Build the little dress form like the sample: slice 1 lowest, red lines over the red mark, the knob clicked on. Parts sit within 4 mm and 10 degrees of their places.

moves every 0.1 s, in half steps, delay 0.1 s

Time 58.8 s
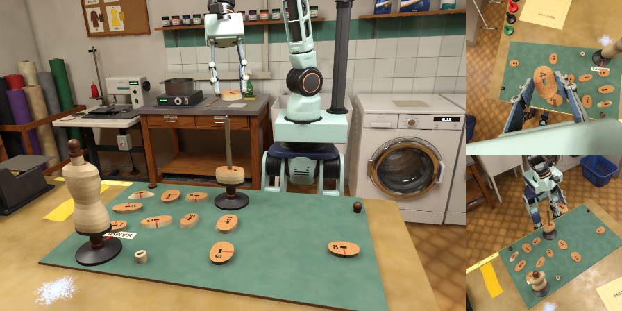C521 R501530460509588454402500481052e554457556

R532478541501438499500e474504504
R527488545501438499500
R514506549501438499500
R501524545501438499500
R484538539503438500500
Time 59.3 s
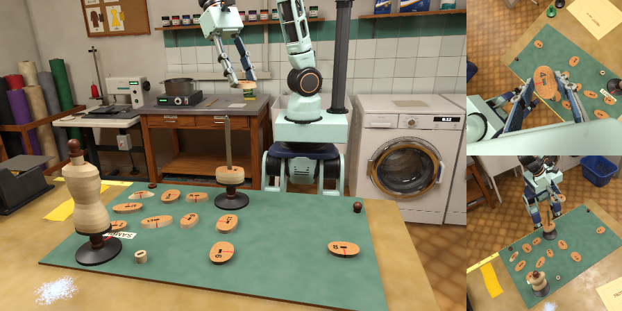C521 R508527471533588466429500430052e548458557

R471548534503440500500
R460558528501444499500
R454564523500454500500
R461552516501472501500
R475534511501490501500
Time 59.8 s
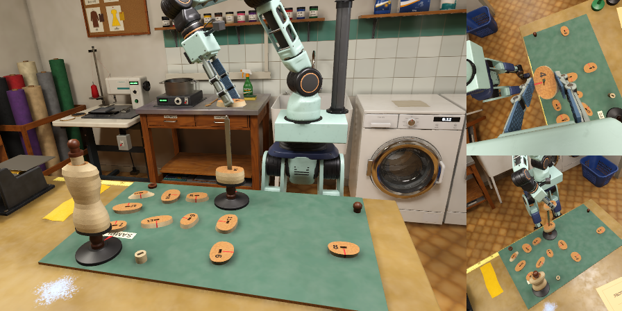C521 R497543480547588488473501404052e525468551

R488516505500498503500
hold
hold
hold
R499510501
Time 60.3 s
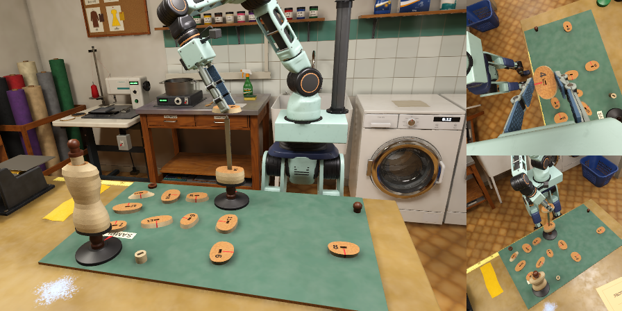C521 R496545480546588489474501403052e524469551

R497520500
R497526500
R499524501
R501516501
R501508499
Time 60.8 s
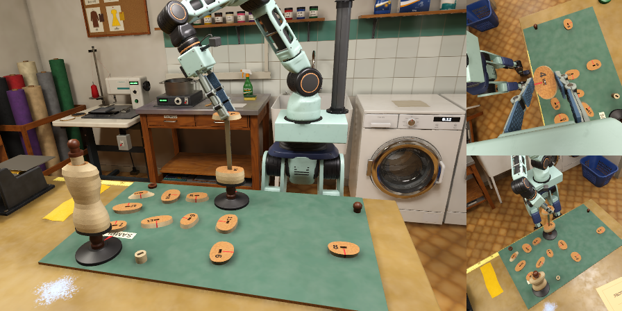C521 R496550480546588489474501403052e522470551

R501504499
R501504499
hold
R499502501
hold
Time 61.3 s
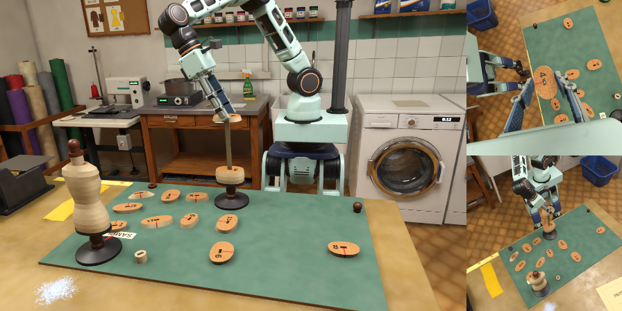C521 R496551480546588489474501403052e522470551

hold
hold
R500514500
R501534501
R500564500
